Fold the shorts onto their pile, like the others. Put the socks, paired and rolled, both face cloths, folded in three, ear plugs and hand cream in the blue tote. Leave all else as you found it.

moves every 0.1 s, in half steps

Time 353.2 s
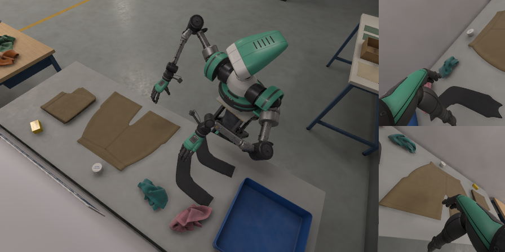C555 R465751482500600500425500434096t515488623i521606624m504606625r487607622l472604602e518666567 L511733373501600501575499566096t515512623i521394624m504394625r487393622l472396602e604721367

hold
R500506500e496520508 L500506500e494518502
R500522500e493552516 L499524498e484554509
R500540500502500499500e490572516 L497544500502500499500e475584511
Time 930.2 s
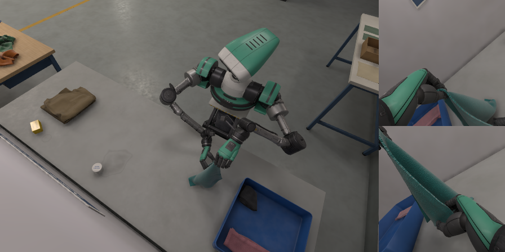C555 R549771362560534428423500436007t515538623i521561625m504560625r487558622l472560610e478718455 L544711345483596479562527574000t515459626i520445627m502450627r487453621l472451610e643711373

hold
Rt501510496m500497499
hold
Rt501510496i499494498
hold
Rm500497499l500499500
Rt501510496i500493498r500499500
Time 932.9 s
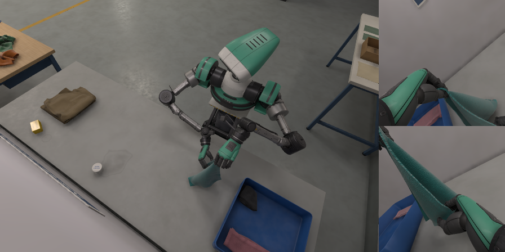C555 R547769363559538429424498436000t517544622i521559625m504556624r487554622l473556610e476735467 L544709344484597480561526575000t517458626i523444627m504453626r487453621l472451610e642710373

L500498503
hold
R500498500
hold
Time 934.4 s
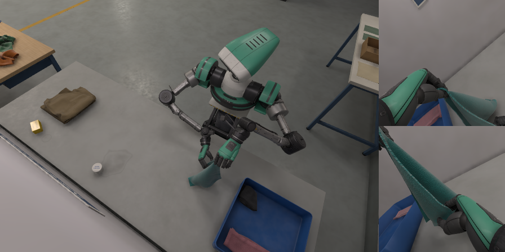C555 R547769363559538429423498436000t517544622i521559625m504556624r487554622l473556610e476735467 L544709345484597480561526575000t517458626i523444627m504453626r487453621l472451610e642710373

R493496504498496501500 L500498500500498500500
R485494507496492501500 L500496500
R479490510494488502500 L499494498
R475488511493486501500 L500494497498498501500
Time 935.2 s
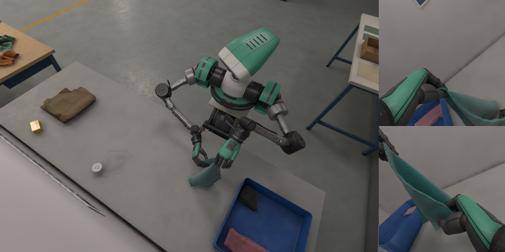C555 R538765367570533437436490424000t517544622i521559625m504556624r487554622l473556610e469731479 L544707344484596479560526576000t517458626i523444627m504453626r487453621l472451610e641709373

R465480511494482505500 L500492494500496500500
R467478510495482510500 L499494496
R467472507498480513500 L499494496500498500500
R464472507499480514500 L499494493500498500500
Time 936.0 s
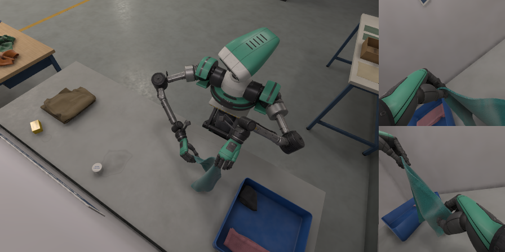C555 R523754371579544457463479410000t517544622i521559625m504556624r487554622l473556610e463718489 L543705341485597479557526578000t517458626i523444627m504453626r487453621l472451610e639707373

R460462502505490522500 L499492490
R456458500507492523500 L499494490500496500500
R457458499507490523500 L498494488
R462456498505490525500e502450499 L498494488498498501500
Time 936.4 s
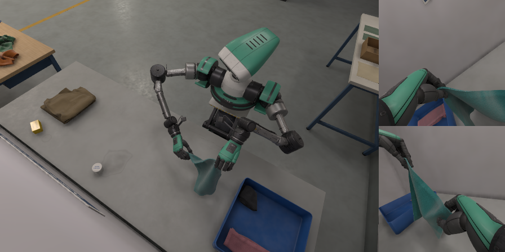C555 R513746371573559465473477406000t517544622i521559625m504556624r487554622l473556610e462704489 L543703338485597479555526579000t517458626i523444627m504453626r487453621l472451610e638706372

R465458496508494525500 L497494490498498501500
R464456494509500526500 L497494490
R464454491509504529500 L497494487500498500500
R467454491509504529500 L497494487500496500500
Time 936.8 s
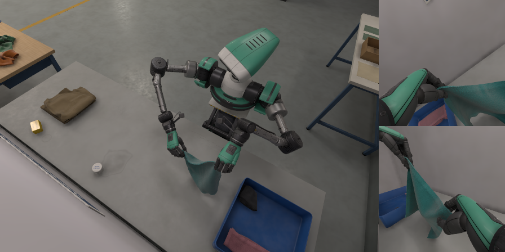C555 R505737370561574470479478405000t517544622i521559625m504556624r487554622l473556610e464689488 L542702336485596478554526580000t517458626i523444627m504453626r487453621l472451610e636706372

R468454490510502528500 L497496487
R470456489510504528500 L495498488500498500500
R473456489510508528500e527442488 L494500490500498500500
R474456488509512526500e527448488 L495498488500496500500
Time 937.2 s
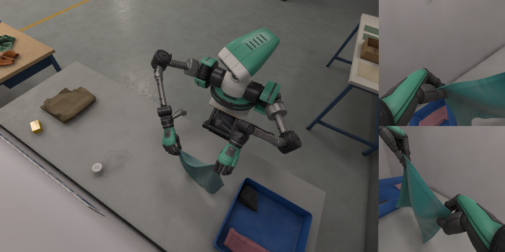C555 R497728367543586474479481404000t517544622i521559625m504556624r487554622l473556610e469676486 L541702333486596478553526581000t517458626i523444627m504453626r487453621l472451610e634706372

R476458487508514528500e527452488 L497500490
R480456486508514528500e527458485 L497500490498498501500
R483458486509516526500e526466484 L494502490498498501500
R483462486508516525500e523474481 L494502490500498500500
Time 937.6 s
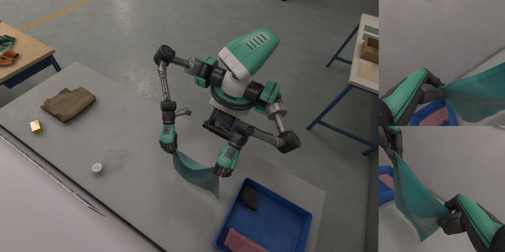C555 R492719364523594476473482405000t517544622i521559625m504556624r487554622l473556610e474668483 L540702331486596477551527582000t517458626i523444627m504453626r487453621l472451610e633705372

R483462483504518523500e523476481 L494500490500498500500
R486462483502520521500e522480479 L494500490500498500500
R486462483501522520500e520484478 L494502490500496500500
R486462483501522520500e520486478 L497502490
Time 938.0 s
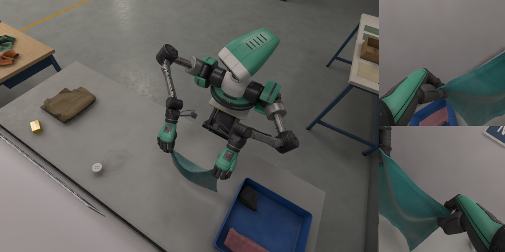C555 R488711361504597476462480410000t517544622i521559625m504556624r487554622l473556610e479663479 L538703328486596477549526583000t517458626i523444627m504453626r487453621l472451610e631705372

R486464483500520518500e521488475 L497502490
R491468484500518516500e523486475 L495502491500498500500
R493476488500514513500 L496502493
R495482491501510510500 L497502497
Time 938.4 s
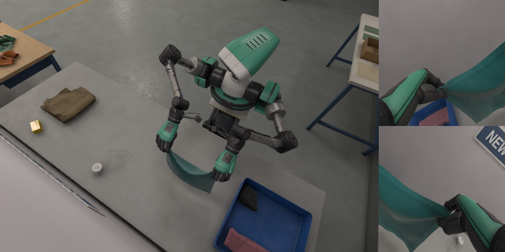C555 R484705357490597477453475415000t516544622i521559625m504556624r487554622l473556610e483661474 L538703326487596477548526584000t517458626i523444627m504453626r487453621l472451610e630705372

R497490497 L499500498
R500496500500502503500
hold
hold
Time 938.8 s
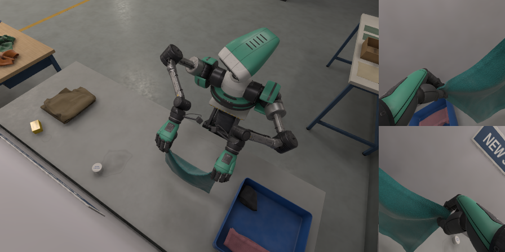C555 R484703357487596477452474416000t516544622i521559625m504556624r487554622l473556610e485660473 L537703326487596477548526584000t517458626i523444627m504453626r487453621l472451610e630705372

hold
hold
hold
hold
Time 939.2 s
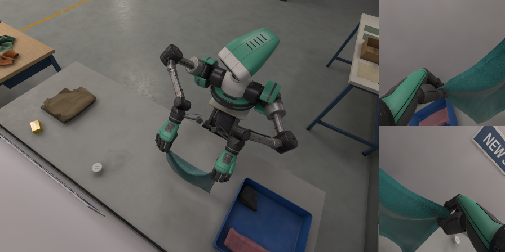C555 R484703356487596477452474416000t516544622i521559625m504556624r487554622l473556610e485660473 L537703326487596477548526584000t517458626i523444627m504453626r487453621l472451610e630705372

hold
hold
hold
hold
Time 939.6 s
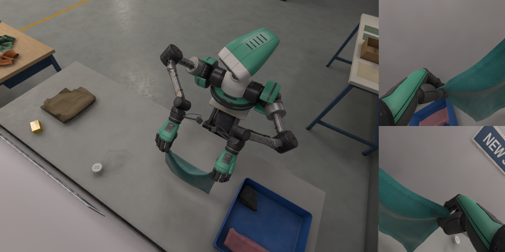C555 R484703357487596477452474416000t516544622i521559625m504556624r487554622l473556610e485660473 L537703326487596477548526584000t517458626i523444627m504453626r487453621l472451610e630705372

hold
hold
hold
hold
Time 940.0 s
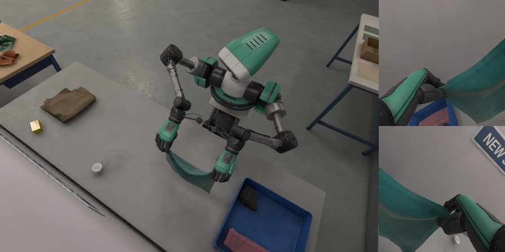C555 R484703357487596477452474416000t516544622i521559625m504556624r487554622l473556610e485660473 L537703326487596477548526584000t517458626i523444627m504453626r487453621l472451610e630705372

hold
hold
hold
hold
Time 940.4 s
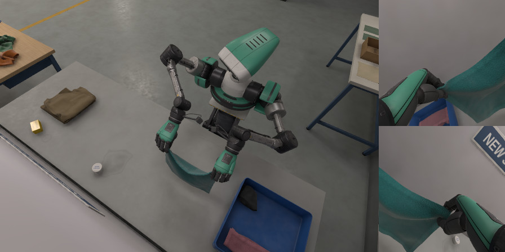C555 R484703357487596477452474416000t516544622i521559625m504556624r487554622l473556610e485660473 L537703326487596477548526584000t517458626i523444627m504453626r487453621l472451610e630705372

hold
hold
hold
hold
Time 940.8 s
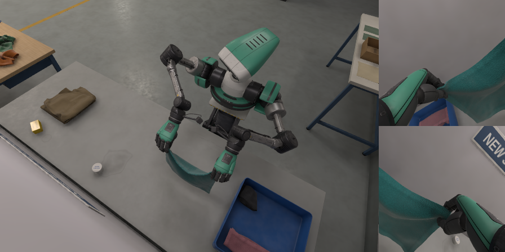C555 R484703357487596477452474416000t516544622i521559625m504556624r487554622l473556610e485660473 L537703326487596477548526584000t517458626i523444627m504453626r487453621l472451610e630705372

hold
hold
R493504488 L494502490
R485508476 L488504476
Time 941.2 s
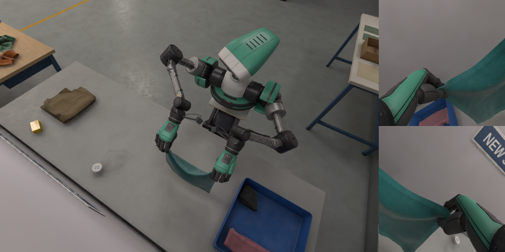C555 R483704356487596477452474416000t516544622i521558625m504556624r487554622l473556610e485660472 L537704325487596477548526584000t517458626i523444627m504453626r487454621l472451610e629705372

R480512467 L483508467
R479514466 L482510466
R478514464 L483512464
R478514464 L482512466
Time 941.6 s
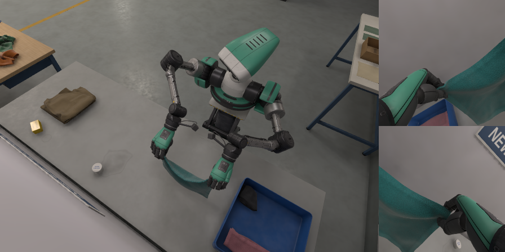C555 R479707348487597478452474416000t516544622i521558625m504556624r487554622l473556610e485664465 L533706318487597478548526584000t517458626i523445627m504453626r487454621l472451610e624705372

R476518465 L483514464
R477520467500500500500e510520468 L482514466
R479522468e513518468 L483516467
R481522469 L484518469
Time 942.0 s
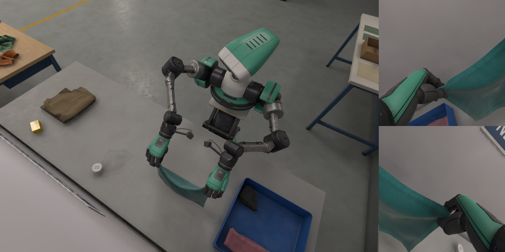C555 R474711341487597478452475416000t516544622i521558625m504556624r487554622l473556610e487669458 L529709310487597478548526584000t517458626i523444627m504453626r487454621l472451610e619705373

R482522473 L488518473
R485522479 L490518479
R491522486 L491518486
R495522491 L496520493e499502498
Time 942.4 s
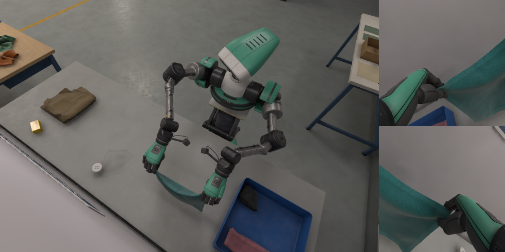C555 R471717336487597478452474416000t516544622i521558625m504556624r487554622l473556610e489674453 L526714305487597477548526584000t517458626i523445627m504453626r487454621l472451610e615706373

R500522500 L503522500
R505524509 L506522508
R509524516 L509524516
R511524522e480502520 L511526522
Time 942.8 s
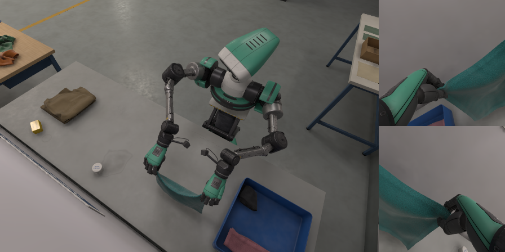C555 R471722337487597478452474416000t516544622i521559625m504556624r487554622l473556610e487674454 L527719306487596477548527584000t517458626i523444627m504453626r487454621l472451610e619708373

R513524525e478502524 L513526525
R514526530 L516526528
R519524531 L519524531
R520522533e481500524 L521522534
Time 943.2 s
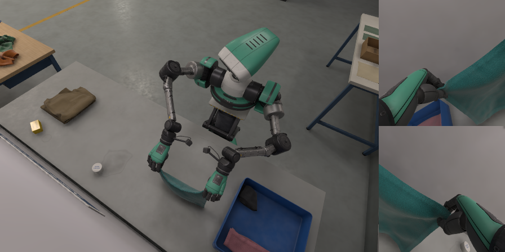C555 R475728343487597477452474416000t516544622i521559625m504556624r487554622l473556610e483674459 L531724312486596477548527583000t517458626i523444627m504453626r487454621l472451610e625713372

R521520537e475508526 L522520539
R521520540 L522518539
R515512527 L513512525
R505504509500502500500 L505504509
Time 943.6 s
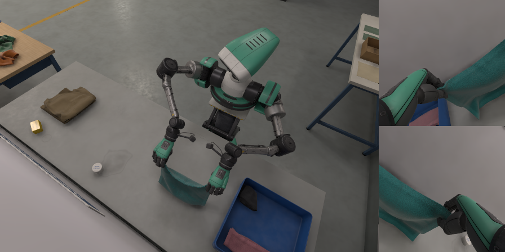C555 R479731350487597477452474416000t516544622i521558625m504556624r487554622l473556610e479675465 L535728319486596477548527584000t517458626i523444627m504453626r487454621l472451610e632716373

R500500500
hold
hold
hold
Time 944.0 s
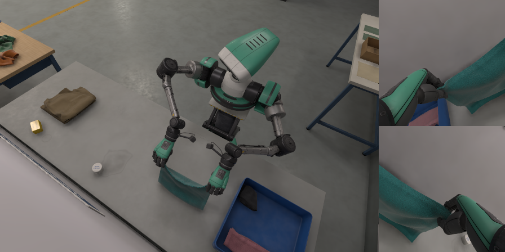C555 R479732350487597478451474417000t516544622i521558625m504556624r487554622l473556610e479675465 L535729319487596477548526584000t517458626i523444627m504453626r487454621l472451610e632716373

hold
L500496500
hold
hold
